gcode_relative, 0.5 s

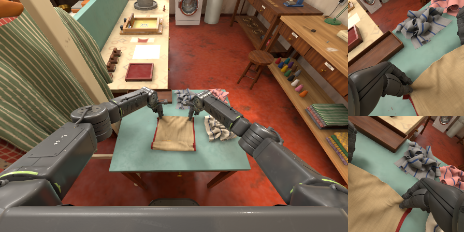R 583 -96 831, -38 20 -90, 91 -6 -40, 0, tips 12 34 106, 20 41 105, 6 41 107, -8 36 47, -18 35 43. L 596 79 831, -42 -14 -90, -91 7 41, 0, tips 13 -34 105, 22 -40 105, 5 -39 106, -8 -36 47, -18 -35 43. Base. Head 0 54. Camera 128 0 1498, 58 0 -82, 0 -100 0

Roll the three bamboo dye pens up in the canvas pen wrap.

T1 G91 G1 X-8.1 Y-0.2 Z25.5 A0.0 B-1.7 C0.0 S0.0
T2 G91 G1 X-8.6 Y1.3 Z25.7 A0.1 B-2.6 C0.0 S0.3
